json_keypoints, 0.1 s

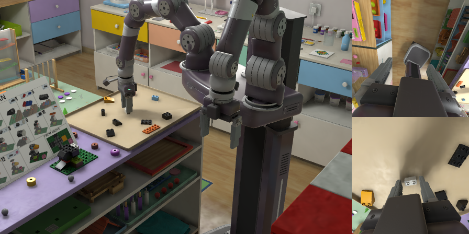R 178 -558 792, 0 1 -100, 11 99 1, 47. L 301 280 1075, 0 0 -100, 30 -95 0, 94. Base. Camera 1082 1265 1777, -48 -75 -45, -85 53 1
{"right": {"points": [178.3, -559.3, 911.7, 173.9, -591.3, 791.4, 181.6, -524.6, 792.1]}, "left": {"points": [301.5, 279.5, 1195.4, 318.3, 225.4, 1075.3, 284.1, 334.1, 1075.6]}, "base": [0.0, 0.0, 0.000]}

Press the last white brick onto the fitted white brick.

{"right": {"points": [178.7, -558.9, 903.5, 174.4, -591.2, 783.3, 182.1, -524.5, 783.8]}, "left": {"points": [301.5, 279.4, 1195.4, 318.3, 225.2, 1075.3, 284.1, 333.9, 1075.5]}, "base": [0.1, 0.0, 0.000]}
